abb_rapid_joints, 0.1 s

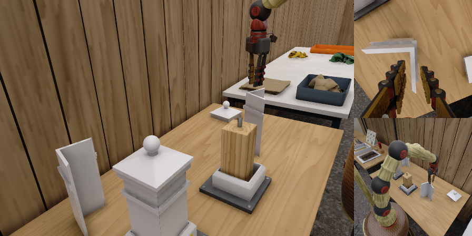R joints -6 13 20 95 0 53 -69, 588 61 1057, 0 0 -100, 97 -25 0, 27. Torso joints 238. Base. Camera 21 1013 1388, 68 -60 -42, -68 -74 -5
MoveAbsJ [-6.2,12.5,19.7,95.0,-0.2,52.6,-69.5], vmax, fine, tool0;
g_MoveTo 26.5;
Set_torso [237.8];
Set_base [0.0,0.0,0.0];

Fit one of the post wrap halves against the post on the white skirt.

MoveAbsJ [-6.0,13.5,21.3,95.7,0.5,49.1,-70.1], vmax, fine, tool0;
g_MoveTo 23.5;
